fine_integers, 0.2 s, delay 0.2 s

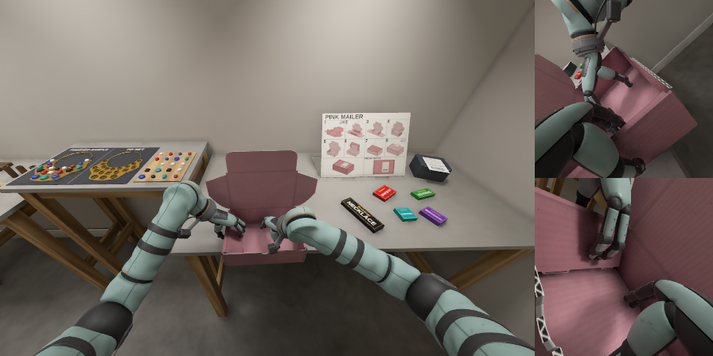R 513 -18 14, -1 10 -99, 89 46 4, 81, tips 13 -7 103, 18 89 104, 3 90 105. L 505 111 42, 0 1 -100, -16 99 1, 43, tips 13 -19 104, 18 -73 106, 3 -75 106. Base. Camera 169 -2 544, 78 -2 -62, -2 -100 0
51344,-1776,1401,-15947,-26268,-1259,8060,1317,-702,10295,1802,8904,10427,337,8983,10545,50479,11096,4197,2511,-31308,-205,4254,1274,-1905,10438,1837,-7347,10553,329,-7492,10550,0,0,0

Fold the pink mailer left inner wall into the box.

51312,-1902,490,-15927,-26141,-1118,8012,1294,-627,10349,1764,8844,10466,246,8534,10699,50656,11422,4630,2595,-31260,24,3977,1274,-2205,10438,1738,-7480,10565,339,-7549,10454,2,2,1
